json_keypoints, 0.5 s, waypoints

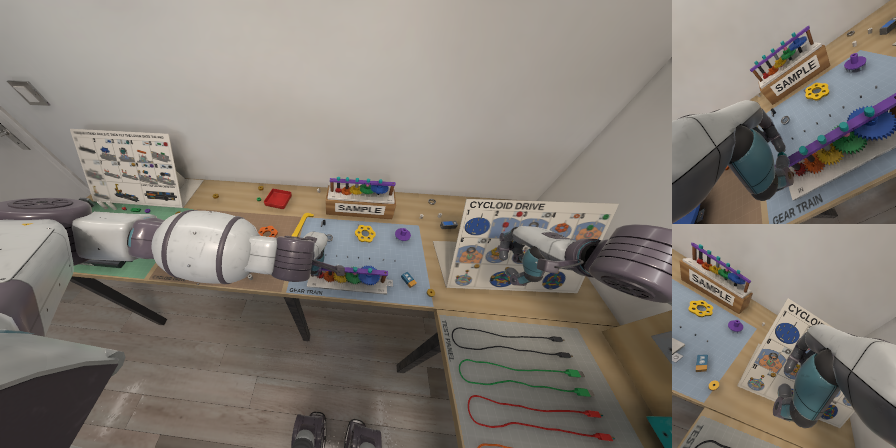R 465 -367 212, 0 0 -100, 100 1 0, 11, tips 24 36 133, 26 80 135, 9 54 93. L 473 120 87, 1 0 -100, -100 -5 -1, 0, tips 25 -44 133, 27 -72 135, 9 -55 82. Base. Head 9 50. Camera 126 11 709, 64 10 -76, 15 -99 0
{"right": {"points": [465.1, -367.1, 332.5, 449.9, -366.7, 212.5, 480.6, -366.5, 212.5], "thumb": [23.6, 36.1, 133.0], "index": [26.1, 80.0, 135.2], "middle": [8.9, 54.3, 92.8]}, "left": {"points": [472.4, 120.0, 206.9, 463.2, 119.6, 86.9, 483.1, 120.5, 87.0], "thumb": [24.6, -43.7, 133.3], "index": [26.9, -72.2, 135.4], "middle": [8.6, -54.8, 81.8]}, "base": [0.0, 0.0, 0.000], "head": [0.150, 0.871]}

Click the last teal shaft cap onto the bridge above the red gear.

{"right": {"points": [464.2, -367.5, 332.3, 449.6, -366.6, 212.2, 480.5, -366.3, 212.4], "thumb": [23.7, 35.9, 133.0], "index": [26.0, 80.3, 135.5], "middle": [8.9, 54.4, 92.9]}, "left": {"points": [473.4, 120.2, 208.4, 463.5, 119.6, 88.4, 483.4, 120.6, 88.4], "thumb": [25.0, -46.1, 132.2], "index": [27.8, -69.3, 134.6], "middle": [8.6, -54.8, 82.0]}, "base": [0.0, 0.1, 0.000], "head": [0.142, 0.867]}
